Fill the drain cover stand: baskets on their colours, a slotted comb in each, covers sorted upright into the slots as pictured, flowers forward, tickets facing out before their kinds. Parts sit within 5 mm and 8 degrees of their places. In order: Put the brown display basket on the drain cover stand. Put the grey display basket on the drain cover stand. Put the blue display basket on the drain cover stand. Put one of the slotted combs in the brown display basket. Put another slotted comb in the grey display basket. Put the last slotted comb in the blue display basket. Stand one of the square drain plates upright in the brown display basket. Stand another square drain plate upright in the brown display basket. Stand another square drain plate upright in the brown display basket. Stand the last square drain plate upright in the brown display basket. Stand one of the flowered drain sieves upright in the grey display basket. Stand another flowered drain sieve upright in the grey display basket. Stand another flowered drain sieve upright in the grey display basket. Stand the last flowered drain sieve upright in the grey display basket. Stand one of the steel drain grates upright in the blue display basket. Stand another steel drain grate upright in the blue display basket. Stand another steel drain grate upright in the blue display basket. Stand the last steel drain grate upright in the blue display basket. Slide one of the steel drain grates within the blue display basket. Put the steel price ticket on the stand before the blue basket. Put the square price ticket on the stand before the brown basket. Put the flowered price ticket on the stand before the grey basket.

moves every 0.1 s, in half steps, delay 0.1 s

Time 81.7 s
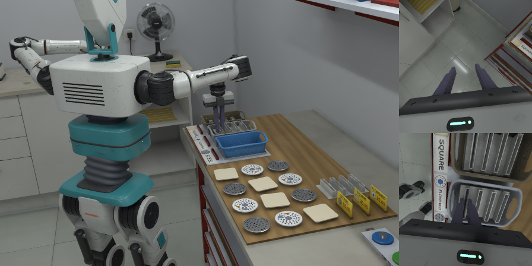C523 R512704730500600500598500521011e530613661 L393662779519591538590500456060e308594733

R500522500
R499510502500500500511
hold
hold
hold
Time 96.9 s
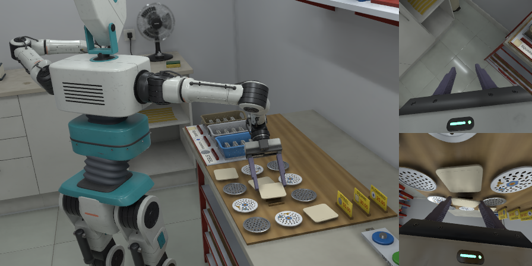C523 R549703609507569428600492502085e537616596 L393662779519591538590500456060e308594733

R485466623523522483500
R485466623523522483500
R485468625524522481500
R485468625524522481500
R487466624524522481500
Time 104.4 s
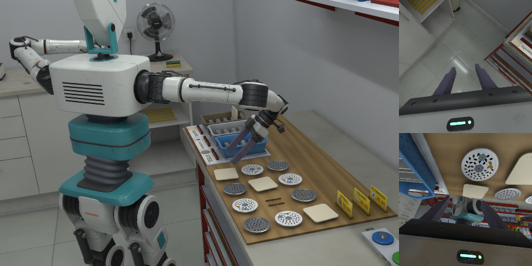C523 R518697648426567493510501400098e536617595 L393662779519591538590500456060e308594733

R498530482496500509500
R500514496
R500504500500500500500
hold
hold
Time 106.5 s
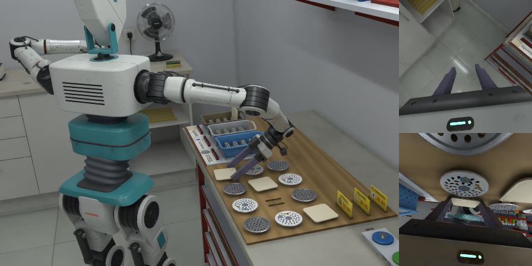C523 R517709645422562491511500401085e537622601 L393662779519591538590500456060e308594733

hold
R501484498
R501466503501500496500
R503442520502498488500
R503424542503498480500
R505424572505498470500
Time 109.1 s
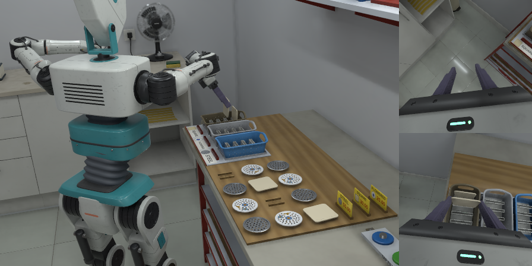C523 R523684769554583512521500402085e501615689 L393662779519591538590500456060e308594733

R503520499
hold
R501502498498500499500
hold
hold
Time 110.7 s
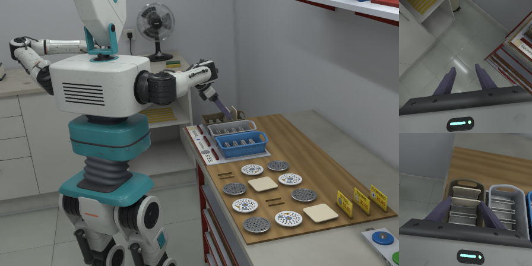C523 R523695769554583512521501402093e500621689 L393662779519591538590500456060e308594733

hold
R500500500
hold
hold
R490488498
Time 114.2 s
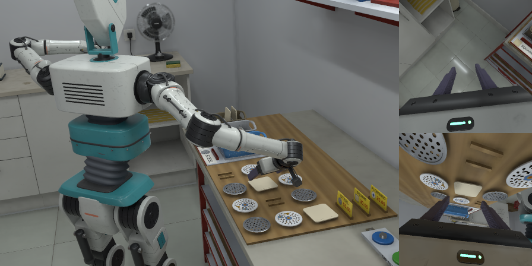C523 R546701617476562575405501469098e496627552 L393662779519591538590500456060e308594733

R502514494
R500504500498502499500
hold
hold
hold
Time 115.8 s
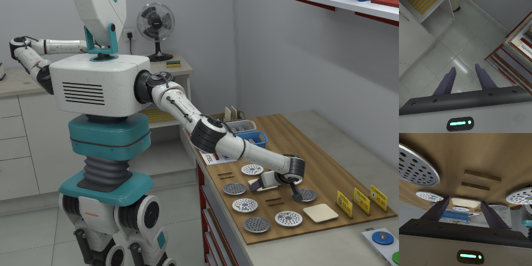C523 R547709617476562575405500469092e499631554 L393662779519591538590500456060e308594733

hold
hold
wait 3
R500484500
R499466502499498497500
R496438509495494492500e482466485
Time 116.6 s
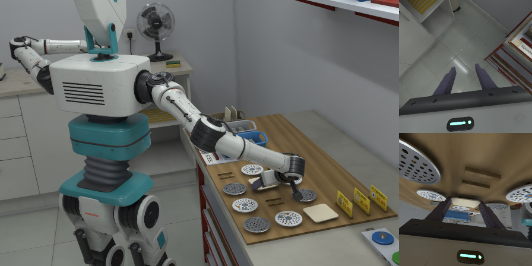C523 R547706617476562575405501469085e498628553 L393662779519591538590500456060e308594733

R493418525490488486500e483450483
R486422554486482480500e490446488
R481440585486476475500e505456498
R477460605485476473500e524466509
R474478614485476473500
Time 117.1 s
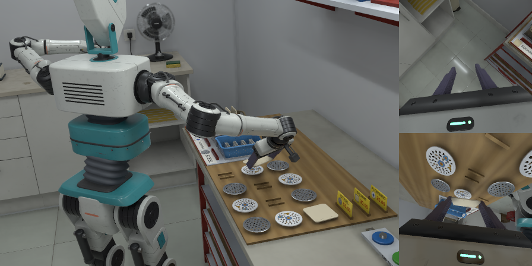C523 R542689634479576561413514452085e498616552 L393662779519591538590500456060e308594733

R474484619485476471500
R474486619485476473500e570478542
R475486617485476473500e579490556
R477486617485476473500e588496572
R477486617485476473500e594504596
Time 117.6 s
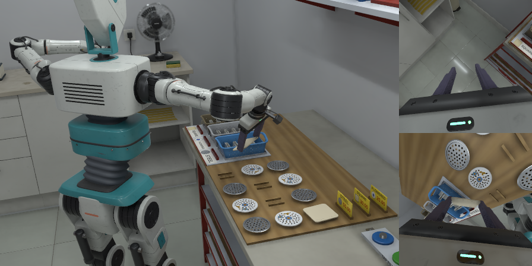C523 R535685666488588545433526431085e518611566 L393662779519591538590500456060e308594733

R477484617485478473500e592512612
R477484616485478471500
R477482617485476471500
R479484618483476472500
R479484618483478472500
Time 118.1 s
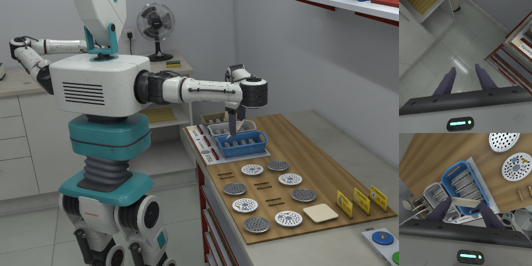C523 R528680698504595530458529414085e539615604 L393662779519591538590500456060e308594733

R476482619485476471500e518498672
R476480619485476471500
R476480619485476471500
R476482619485476471500
R476482619484476470500
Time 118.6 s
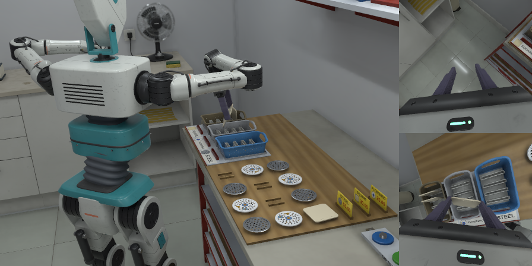C523 R522675730525595518485523404085e535613649 L393662779519591538590500456060e308594733

R476482619484474470500
R477486622485474471500
R479496618485474471500
R483524601485476473500
R487550579488478476500
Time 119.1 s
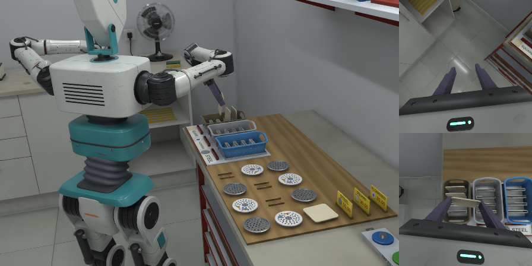C523 R515674761547588511511506401085e510611683 L393662779519591538590500456060e308594733

R493564547492482482500
R498564521494486487500
R502544505
R501520503
R500506500500500500500
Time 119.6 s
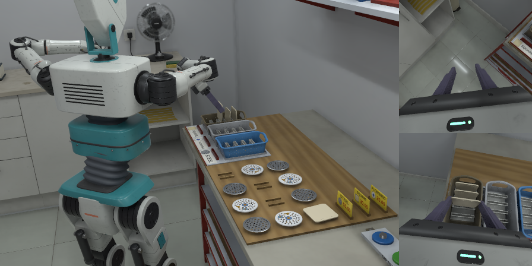C523 R514686768555583512521500402085e501618689 L393662779519591538590500456060e308594733

hold
hold
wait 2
R500512500500498500500
R498526499
R498534499
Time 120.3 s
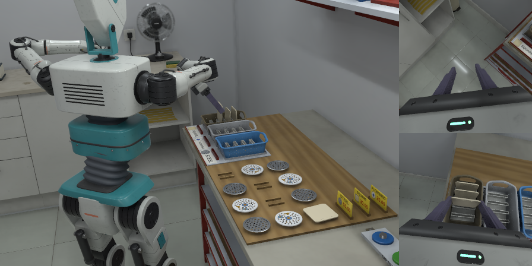C523 R514688768555583512522500402085e500619689 L393662779519591538590500456060e308594733

R498534499
R498524499
R500512500500500500510
R500504500500500500508
hold
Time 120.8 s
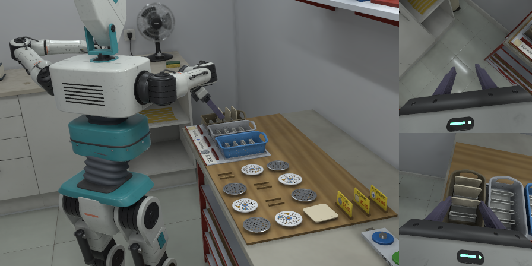C523 R514695767555583512522500402085e499622689 L393662779519591538590500456060e308594733

hold
hold
hold
R493488497
R482476495
R480464497
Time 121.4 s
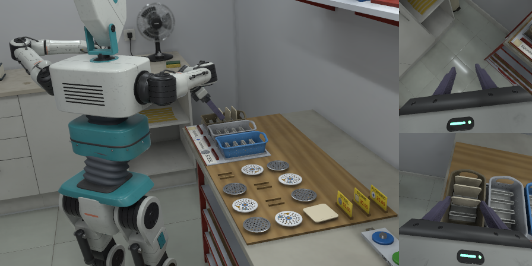C523 R513693767555583512522500402093e500621689 L393662779519591538590500456060e308594733

R484458492497498501505
R499462468492492505500
R516470440484486509500
R532482411478480513500e583470440
R538492390475478516500
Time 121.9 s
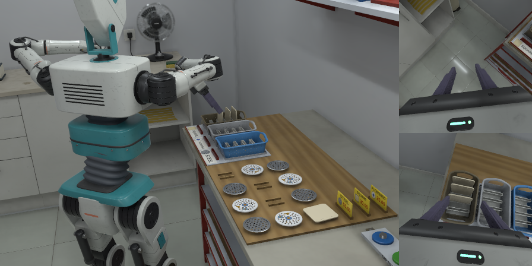C523 R512684758550586510530493405098e512614681 L393662779519591538590500456060e308594733

R542502379473478515500
R543508377473478515500
R543510377473478515500
R541510376473478515500
R541512376473478515500
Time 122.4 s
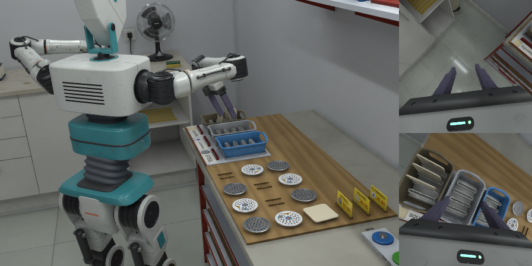C523 R524684726538593498551478417098e532611657 L393662779519591538590500456060e308594733

R543512375473478515500
R543512375473478515500
R543510377473478513500
R542510379475478514500
R542508379475478514500
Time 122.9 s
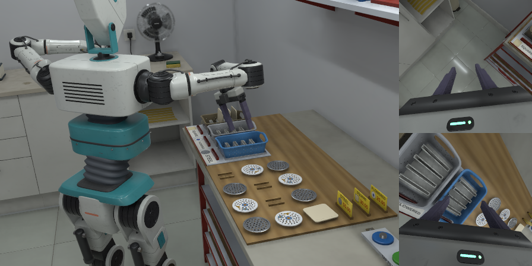C523 R536687693527595483571468437098e540612631 L393662779519591538590500456060e308594733

R543508377473478513500
R543508377473478513500
R542508379473478513500
R544508380473478513500
R544508378473478513500
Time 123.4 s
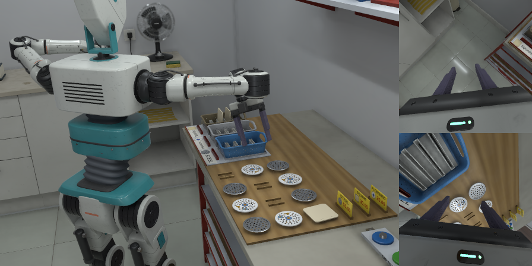C523 R548689660521592466586466462098e539613607 L393662779519591538590500456060e308594733

R544508378475478514500
R544506380475478514500
R544506380473478513500
R544506380473476513500
R546506380475476514500e471506446
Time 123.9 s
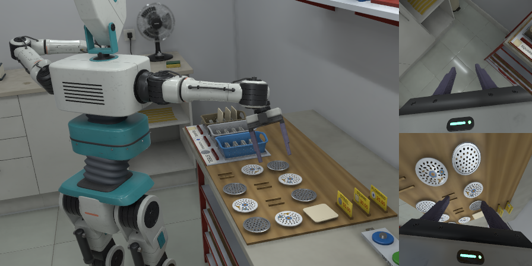C523 R561691627518584449595472488098e534614589 L393662779519591538590500456060e308594733

R546506380475478514500e472506451
R546506380473478513500e470504456
R546510380473476513500
R545514382475476514500
R543520386475476514500
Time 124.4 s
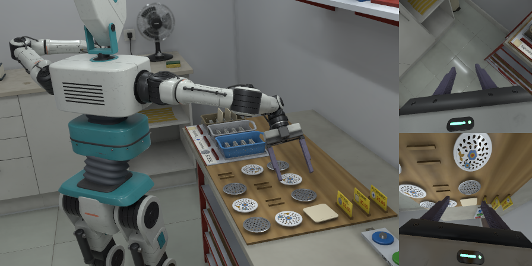C523 R574694594520572434598486515098e527615577 L393662779519591538590500456060e308594733

R542526394476478512500
R532532420481482510500
R521534450486486508500
R510526480492492503500
R503512497
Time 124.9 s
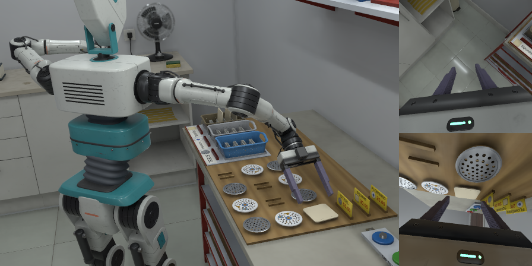C523 R583701572525562425595500532098e527614578 L393662779519591538590500456060e308594733

R500504500500498500500
hold
hold
hold
R499508502
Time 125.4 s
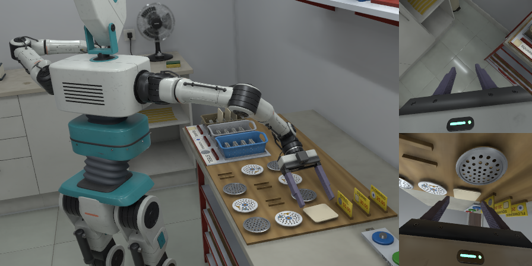C523 R583702572526561425594500533098e527614578 L393662779519591538590500456060e308594733

R500518500
R501528498500502500500
R501534498
R500524500
R500512500
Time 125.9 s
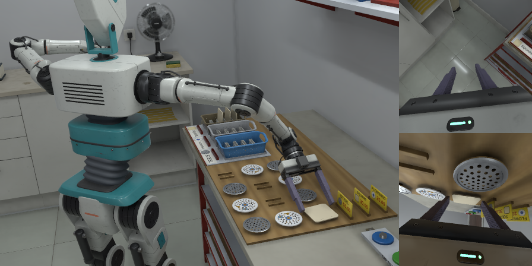C523 R583709572525561425595500532098e530615582 L393662779519591538590500456060e308594733

hold
hold
R500500500500500500474
hold
hold
hold
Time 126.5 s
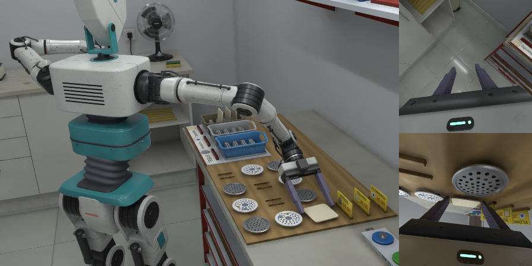C523 R583709572525561425595500532085e530615583 L393662779519591538590500456060e308594733

hold
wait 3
R500486500
R499470504503502499500
R491460522508506495500
R481456544512512492500
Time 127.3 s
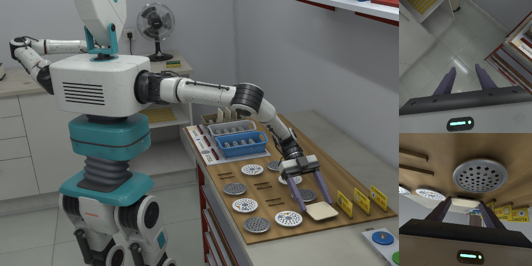C523 R583705572525563426595499531085e528614578 L393662779519591538590500456060e308594733

R468458573517516489500
R460464600519520488500
R454468611521522489500
R453474617522522487500
R453478617522522487500
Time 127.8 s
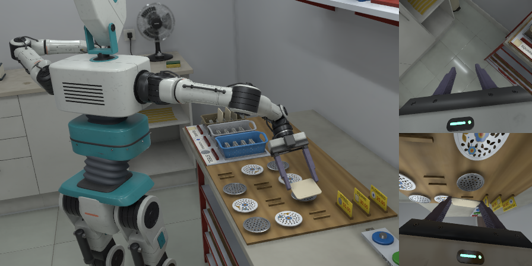C523 R572695596520573435598485513085e529614580 L393662779519591538590500456060e308594733

R453480617524522488500
R453480617524522488500
R451480618522522487500
R453482619522522487500
R455482618524522488500
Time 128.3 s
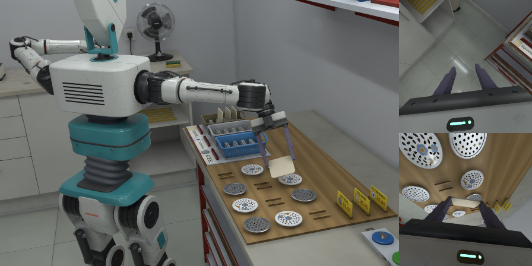C523 R559689628518583448595472489085e536615593 L393662779519591538590500456060e308594733

R455480618524522488500e523492564
R455480618524522488500e520488570 Le501494498
R454480620525522486500
R455480618525522486500
R455478618524520488500
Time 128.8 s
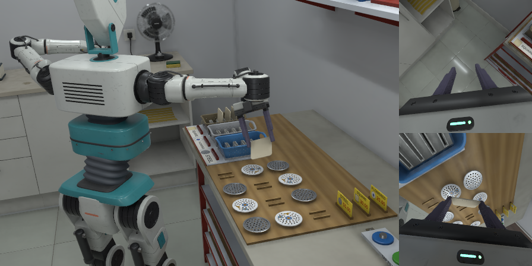C523 R546684661520591464586466463085e540612613 L393662779519591538590500456060e308593733

R455480618524520488500
R454480620524522488500
R455478618524522488500e492488593
R457478618523522485500e487482591
R457476618525520486500
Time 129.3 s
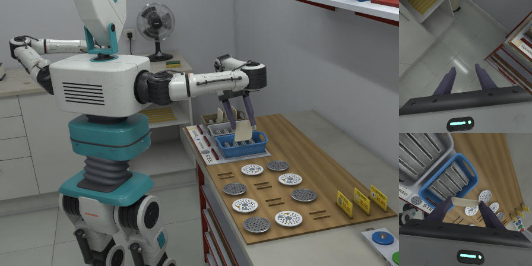C523 R533678693526594480572467439085e539609638 L393662779519591538590500456060e308593733

R457476618525520486500
R457476618525520486500
R457478618524520488500
R458478617524522488500
R458482617525522486500
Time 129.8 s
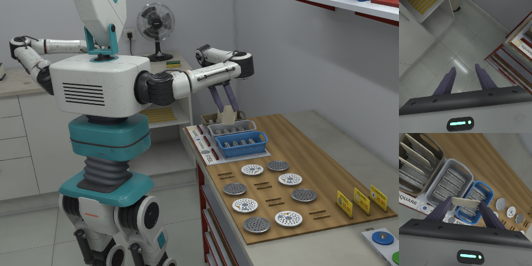C523 R520671725535594494554475420085e528607663 L393662779519591538590500456060e308593733

R457488618525522484500
R457502618527522485500
R460516615528522483500
R468542601528522483500
R474562580525520484500
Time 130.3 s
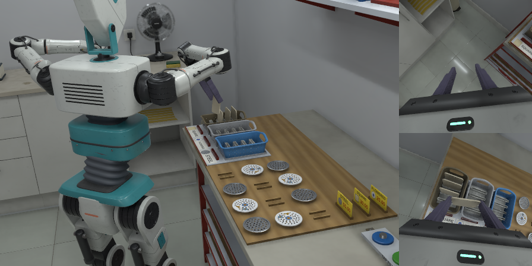C523 R508672756548588506532490406085e506610686 L393662779519591538590500456060e308593733

R485570550519514490500
R495562524513508494500
R502540505
R502516501503500499500
R503504499
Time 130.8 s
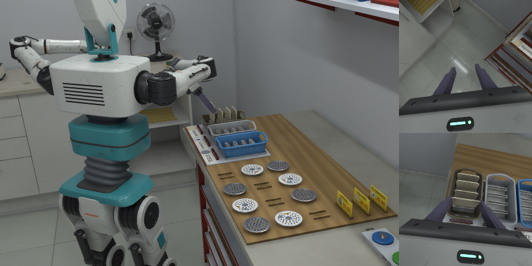C523 R505686765554583512522500402085e499618690 L393662779519591538590500456060e308593733

hold
hold
R500500500
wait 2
R499512502
R499526504
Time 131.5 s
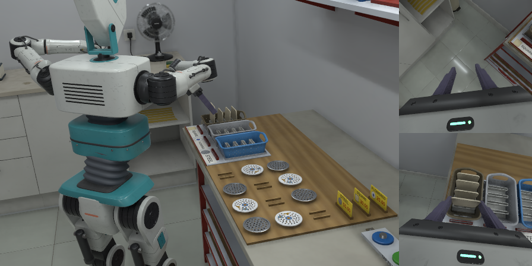C523 R505687765554583513522500402085e499618690 L393662779519591538590500456060e308593733

R499534502
R500536500
R500526500
R500512500500500500510
R500502500500500500508
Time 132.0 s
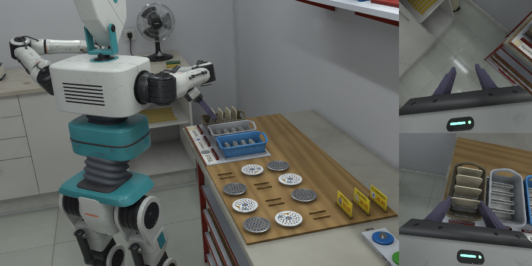C523 R505694766554583512522500402085e498622690 L393662779519591538590500456060e308593733

R500500500
hold
R500500500
hold
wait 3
R492490499
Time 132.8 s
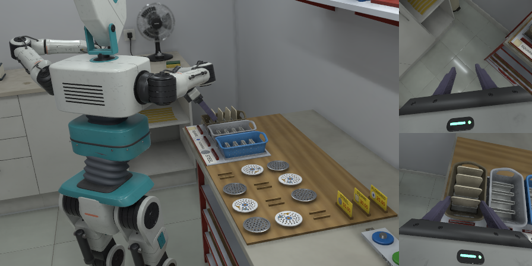C523 R505694766554583513522500402093e498622690 L393662779519591538590500456060e308593733

R484478496
R481462495499502502500
R482454491500502506505
R495456473499504515500
R511468449500506523500
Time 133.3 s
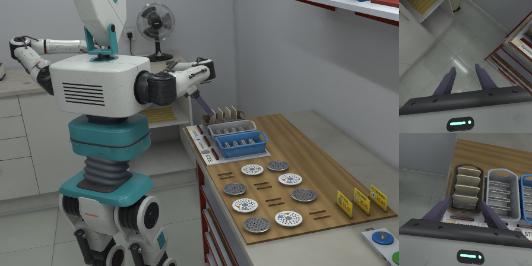C523 R501686764552585512521501402093e501617689 L393662779519591538590500456060e308593733

R524486421501508532500
R532502399500510539500
R534514389500510540500e605504386
R533518386500508540500e588512382
R533518386498508540500e574516372 Le499500502
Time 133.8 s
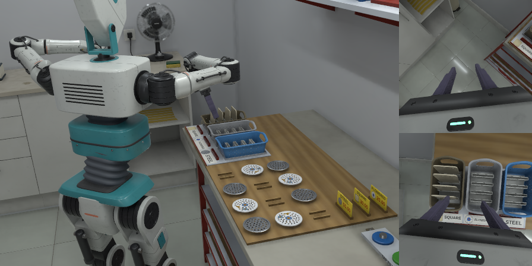C523 R509685740523597510513507401098e529617663 L393662779519591537590500456060e308593733

R535518387498510540500
R532518388498510540500
R531514390500510540500
R532516388500510539500
R534514389500510539500
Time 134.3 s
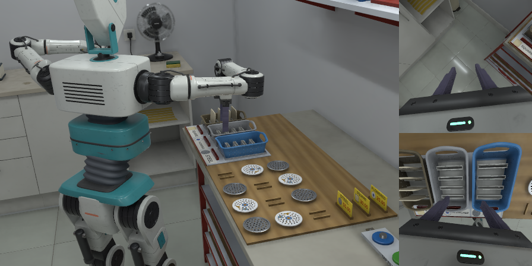C523 R518689710488599509501509400098e540620626 L393662779519591538590500456060e308594733

R533512391500508540500
R533510391500508540500
R533510391498508538500
R533510391498508538500
R532510392500508539500
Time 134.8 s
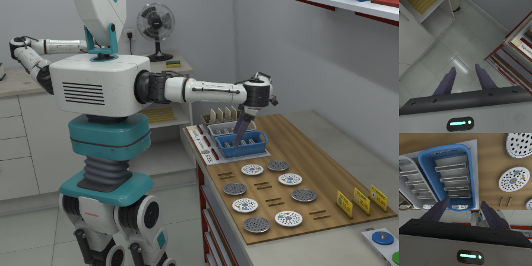C523 R528692680454588511490507401098e538618600 L393662779519591538590500456060e308594733

R534510393500508539500
R533518397500508539500
R529528408499508536500
R518538436499506530500
R509542465499504519500
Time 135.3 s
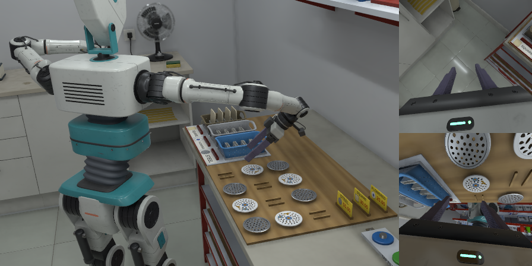C523 R537697653427567516480502402098e537620597 L393662779519591538590500456060e308594733

R504530484499502508500
R501514496499500502500
hold
hold
R500500500
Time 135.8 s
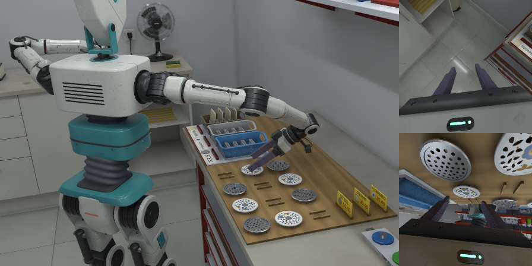C523 R538702650423562517478500402098e537623600 L393662779519591538590500456060e308594733

hold
hold
R499508502
R499518502499500502500
R499530502
R499534502
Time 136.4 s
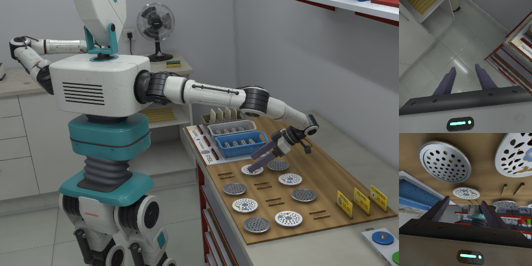C523 R537705650423561517478500402098e537625602 L393662779519591538590500456060e308594733

R499524502
R500512500
hold
hold
R500500500500500500474
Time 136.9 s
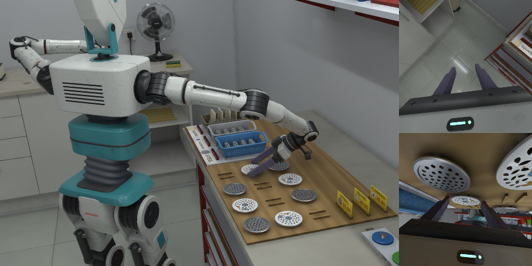C523 R537709650423561517478500402098e538627604 L393662779519591538590500456060e308594733

hold
hold
hold
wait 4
R500486500501500498500
R501470503500500496500
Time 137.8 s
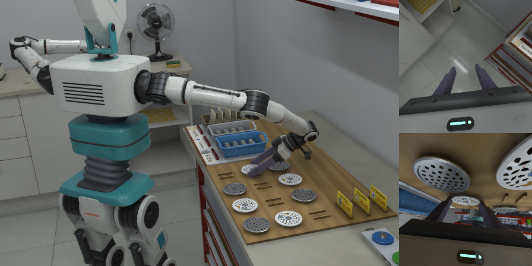C523 R537709650423561517478500402084e538626603 L393662779519591538590500456060e308594733

R501450513499498485500
R502436529499494474500
R503438555499490463500
R502448580500488455500
R502460595499488452500
